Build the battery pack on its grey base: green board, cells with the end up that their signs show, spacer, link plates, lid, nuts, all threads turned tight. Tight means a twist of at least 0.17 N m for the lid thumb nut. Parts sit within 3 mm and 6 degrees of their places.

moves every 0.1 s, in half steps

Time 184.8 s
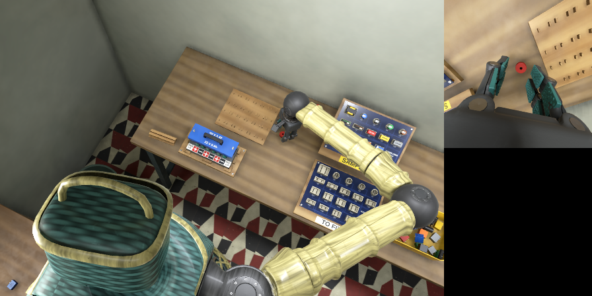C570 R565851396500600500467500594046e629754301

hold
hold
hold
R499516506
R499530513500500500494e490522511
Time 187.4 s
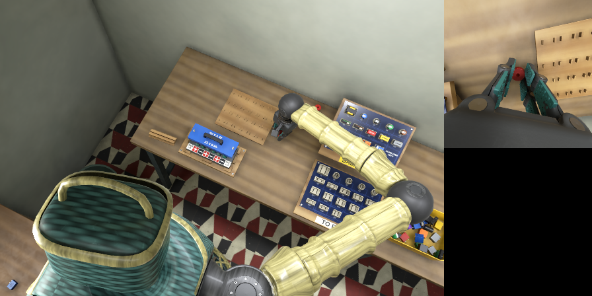C570 R561855396500600500439500579021e628756304

R465472486500462500500e499484506
R459470483498462499500e498484508
R457470482498462499500e498484510
R455470483500462500500e498484510
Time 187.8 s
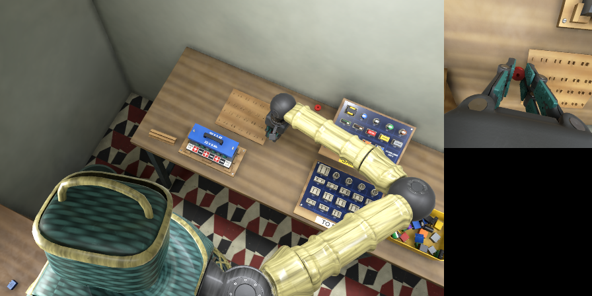C570 R553849392500600500419500558021e627752306

R451468482500462500500e493488515
R448468478498462499500
R448468478498462499500
R448468480499462502500
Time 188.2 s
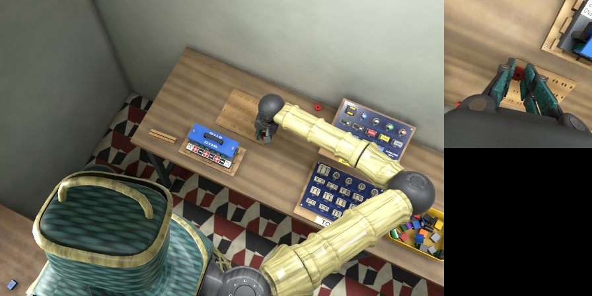C570 R542842388501600500405501533021e626749309

R446468479499462502500
R447470477500462500500
R448472478500462500500e489492519
R450474479497462501500
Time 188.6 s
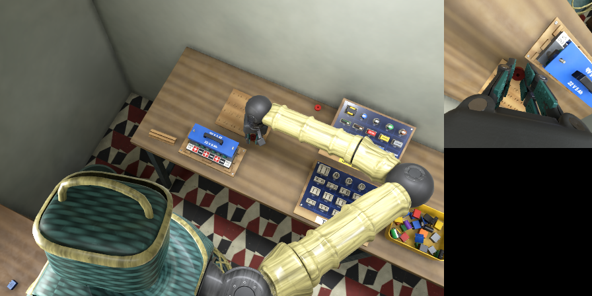C570 R532836384500600501400500508021e624745313

R449476481498462499500
R453478483500462500500
R457480484500462500500
R459484483499462502500
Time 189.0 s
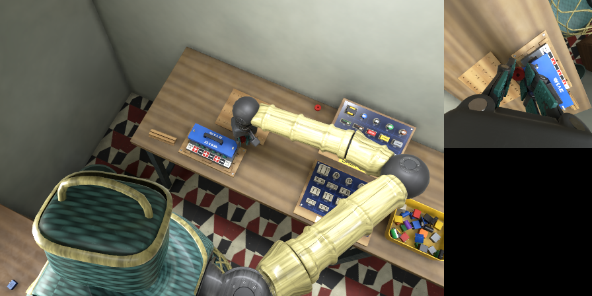C570 R521831379500600500403501476021e620742319

R463490485500462500500e487500518
R468494487500462500500
R474498490500462500500
R479502493500464500500
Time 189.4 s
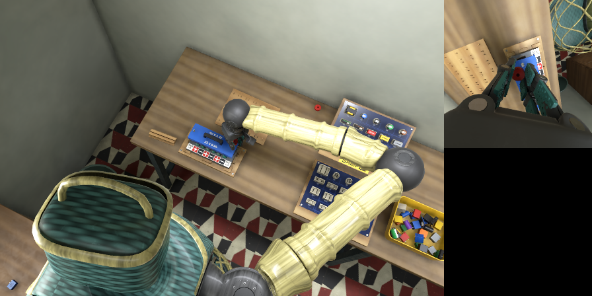C570 R515829377500600500412501452021e617741323

R485506493500464500500
R491508496500472500500
R496508498500482500500
R498504499500490500500
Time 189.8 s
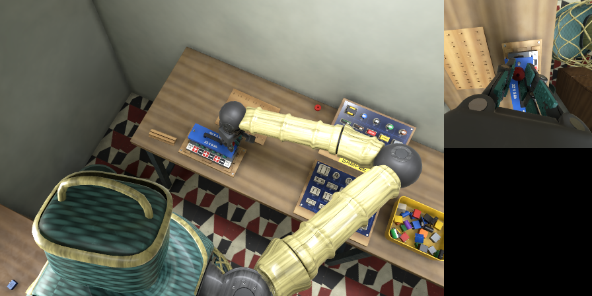C570 R512831376500600501427501432021e616740325

hold
hold
R500500500
hold
hold
R500500500
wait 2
R507504494e507512490
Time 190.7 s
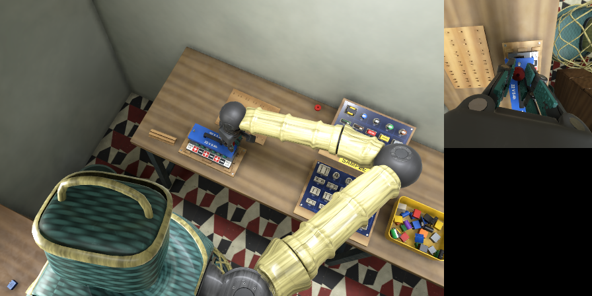C570 R512831376500600501428501431021e616740324

R511506490e511508485
R510508489e510506487
R505506494
R501508498
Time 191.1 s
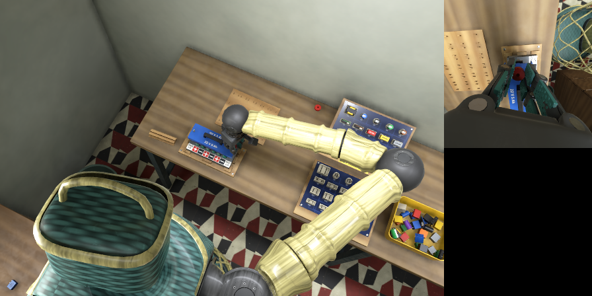C570 R514832374500600501428501431021e618742322

R500508500
R500514500
R500516500499508502500
R500510500499544502500
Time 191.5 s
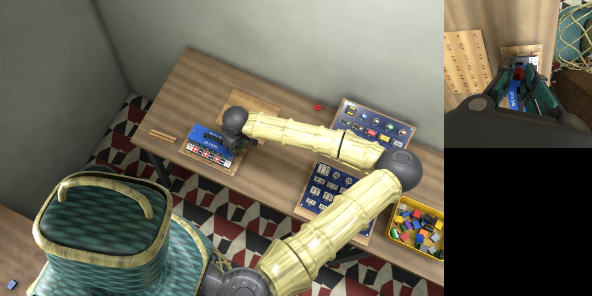C570 R514835374500600500426500433021e618744322

R500504500500584500500e503522493
R500500500500602500500
R500500500500606500500e502528492
R500500500500608500500
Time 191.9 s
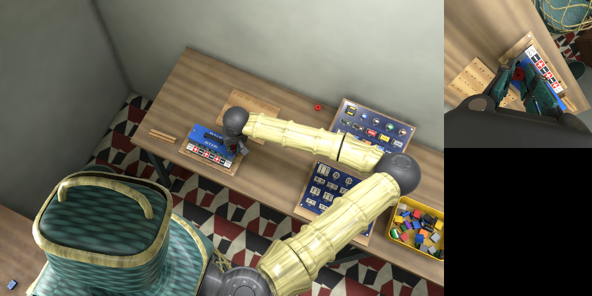C570 R514836374500600500401500486021e618748321

R498500499500606500500e505528489
R498500499500606500500
R498500499500608500500e502530490
R500500500500606500500
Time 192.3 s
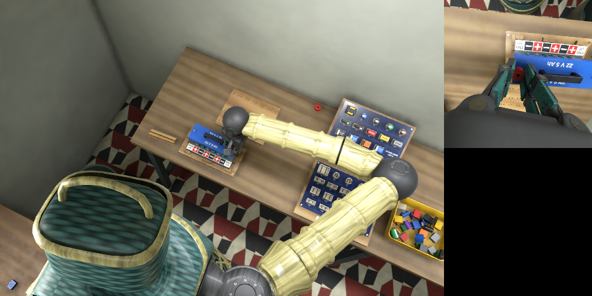C570 R514836374500600500427500568021e619754319

R500500500500606500500e500528491
R500500500500606500500e501530489
R500500500502606501500
R500500500500608500500e498532490
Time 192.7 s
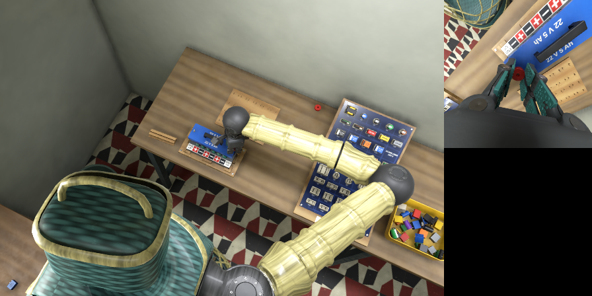C570 R514836374500600500498500600021e619760317

R500500500500608500500
R500500500502606501500e499530488
R498500499500604500500
R498500499500606500500e496534489
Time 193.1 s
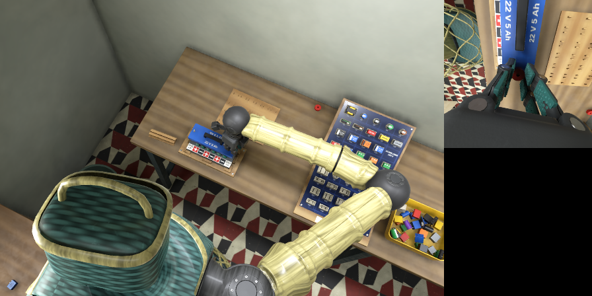C570 R514836374500600500570500571021e619766315

R498500499500606500500
R500500500500606500500e496530489
R500500500501606498500
R498500499501606498500e493534490
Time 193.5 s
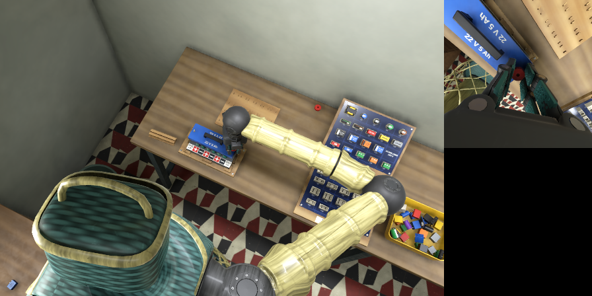C570 R514836374500600500600500500021e618773312

R498500499501608498500
R498500499501606498500e494536489
R500500500500606500500
R500500500500606500500e492534488
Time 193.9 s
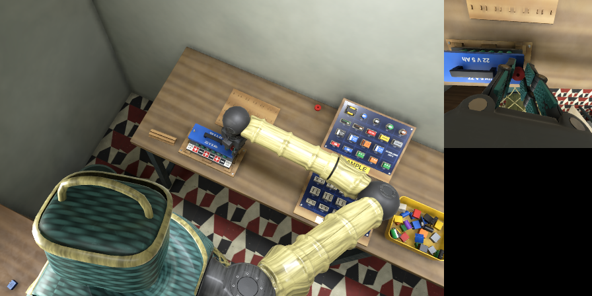C570 R514836374500600500570500428021e617780310

R500500500501606498500
R498500499501606498500e490536489
R498500499500576500500
R498500499500532500500
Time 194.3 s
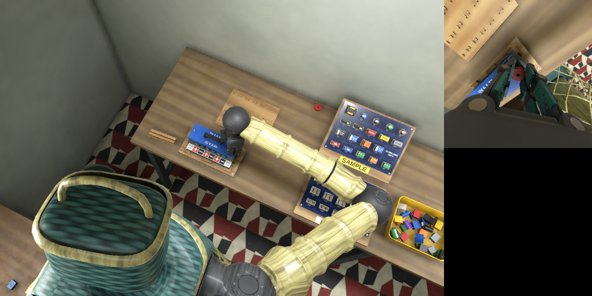C570 R514836374500600500510500401021e615787307

hold
hold
R500500500500498500512
R500500500500494500500
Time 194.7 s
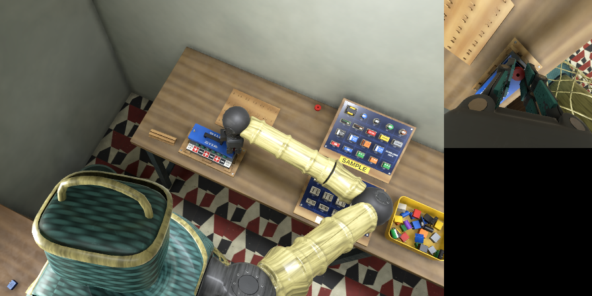C570 R514836374500600500504500400026e615787307

R498500499500484500500
R498500499500468500500
R500500500500438500500e506482507
R500498500500410500500
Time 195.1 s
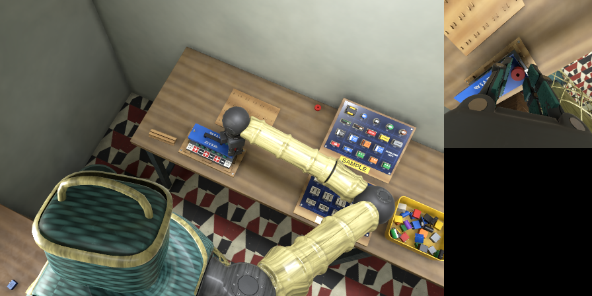C570 R514836374500600500522500402033e615784308

R500498500500400500500e508468511
R500498500500398500500
R500500500498398499500e507470510
R499498502500396500500
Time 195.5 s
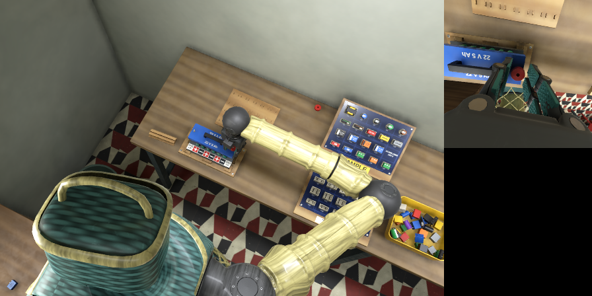C570 R514836374500600500587500451033e617777311

R498500499500396500500e504470511
R500500500500396500500
R500498500500396500500e505472509
R500498500500396500500
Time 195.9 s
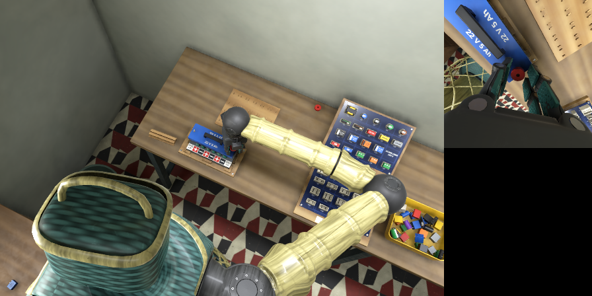C570 R514836374500600501596500527033e618770313

R498500499498396499500e502476510
R499498502498396499500
R500500500498398499500e502472510
R500498500500396500500
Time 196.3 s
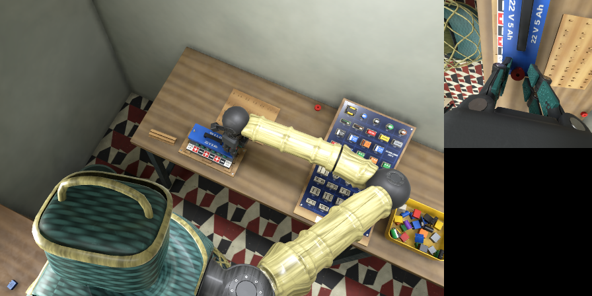C570 R514836374500600500558500582033e619764315

R498500499499396502500e501476507
R500498500500398500500
R498500499500398500500e500474509
R500500500500396500500
